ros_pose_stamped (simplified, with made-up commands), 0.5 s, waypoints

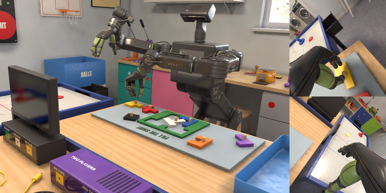R 515 -237 262, 0 0 -100, 100 0 0, 96, tips 15 -12 123, 21 106 124, 4 106 125, -13 107 122, -28 104 102. L 467 -69 72, -1 0 -100, 2 100 0, 24, tips 15 -27 124, 24 -66 125, 6 -67 126, -10 -40 66, -21 -39 59. Base. Camera 1426 848 436, -72 -64 -27, -67 74 4
right_pose: {position: {x: 0.5151, y: -0.2375, z: 0.2617}, orientation: {x: -0.707, y: -0.707, z: 0.000, w: 0.001}}
right_gripper: {position: 0.0960}
right_thumb: {thumb_x: 0.0150, thumb_y: -0.0120, thumb_z: 0.1231}
right_index: {index_x: 0.0211, index_y: 0.1056, index_z: 0.1242}
right_middle: {middle_x: 0.0039, middle_y: 0.1063, middle_z: 0.1253}
right_ring: {ring_x: -0.0125, ring_y: 0.1067, ring_z: 0.1216}
right_little: {little_x: -0.0281, little_y: 0.1043, little_z: 0.1022}
left_pose: {position: {x: 0.4671, y: -0.0687, z: 0.0717}, orientation: {x: -0.010, y: -1.000, z: -0.002, w: 0.003}}
left_gripper: {position: 0.0244}
left_thumb: {thumb_x: 0.0149, thumb_y: -0.0269, thumb_z: 0.1242}
left_index: {index_x: 0.0235, index_y: -0.0661, index_z: 0.1251}
left_middle: {middle_x: 0.0060, middle_y: -0.0666, middle_z: 0.1257}
left_ring: {ring_x: -0.0096, ring_y: -0.0400, ring_z: 0.0660}
left_little: {little_x: -0.0211, little_y: -0.0393, little_z: 0.0595}
base: {forward: 0.0000, left: 0.0000, turn_left: 0.000}

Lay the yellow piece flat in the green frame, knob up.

right_pose: {position: {x: 0.5152, y: -0.2377, z: 0.2615}, orientation: {x: -0.707, y: -0.707, z: 0.001, w: 0.001}}
left_pose: {position: {x: 0.4676, y: -0.0674, z: 0.0462}, orientation: {x: -0.010, y: -1.000, z: -0.001, w: 0.003}}
left_gripper: {position: 0.0080}
left_thumb: {thumb_x: 0.0150, thumb_y: -0.0354, thumb_z: 0.1242}
left_index: {index_x: 0.0235, index_y: -0.0583, index_z: 0.1251}
left_middle: {middle_x: 0.0060, middle_y: -0.0570, middle_z: 0.1250}
left_ring: {ring_x: -0.0097, ring_y: -0.0399, ring_z: 0.0655}
left_little: {little_x: -0.0209, little_y: -0.0394, little_z: 0.0595}
